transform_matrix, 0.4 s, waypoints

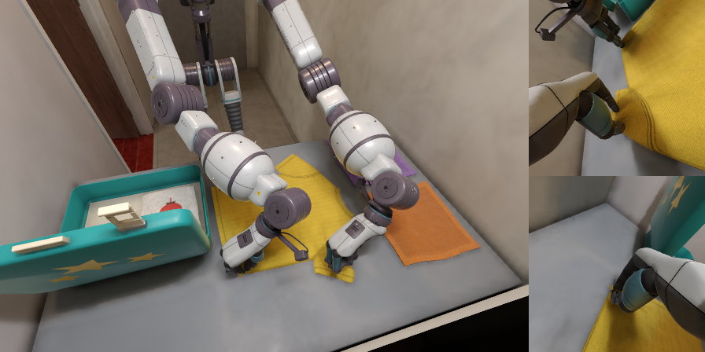R 845 -78 19, 0 0 -100, -4 -100 0, 0, tips 23 48 150, 25 70 152, 9 54 84. L 920 187 21, 27 4 -96, -17 98 0, 12, tips 21 -36 153, 23 -81 155, 8 -54 93. Base. Camera 1086 -107 690, -61 21 -76, 31 95 2
right matrix: 0.999 -0.035 0.003 0.845 -0.035 -0.999 -0.004 -0.078 0.003 0.004 -1.000 0.019; gripper: 0.000; thumb: 0.023 0.048 0.150; index: 0.025 0.070 0.152; middle: 0.009 0.054 0.084
left matrix: -0.947 -0.173 0.271 0.920 -0.168 0.985 0.043 0.187 -0.275 -0.004 -0.962 0.021; gripper: 0.012; thumb: 0.021 -0.036 0.153; index: 0.023 -0.081 0.155; middle: 0.008 -0.054 0.093
base: 0.000 0.000 0.000

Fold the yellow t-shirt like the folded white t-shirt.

right matrix: 0.999 -0.035 0.001 0.845 -0.035 -0.999 -0.003 -0.074 0.001 0.003 -1.000 0.015; thumb: 0.024 0.064 0.145; index: 0.027 0.055 0.146; middle: 0.009 0.054 0.080
left matrix: -0.948 -0.173 0.268 0.921 -0.166 0.985 0.047 0.183 -0.272 0.000 -0.962 0.017; gripper: 0.002; thumb: 0.021 -0.043 0.153; index: 0.023 -0.075 0.155; middle: 0.008 -0.055 0.093
